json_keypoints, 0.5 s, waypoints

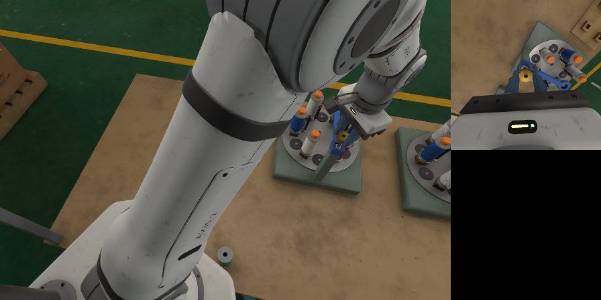R 569 -123 1067, 0 0 -100, 51 86 0, 27. Base. Camera 119 -116 1605, 40 31 -86, 60 -80 -1
{"arm": {"points": [569.1, -123.4, 1187.2, 556.7, -143.0, 1067.1, 580.8, -102.8, 1067.2]}, "base": [0.0, 0.0, 0.000]}

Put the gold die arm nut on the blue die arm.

{"arm": {"points": [568.1, -126.3, 1181.8, 563.2, -134.9, 1061.7, 573.3, -117.4, 1061.8]}, "base": [0.1, 0.0, 0.000]}
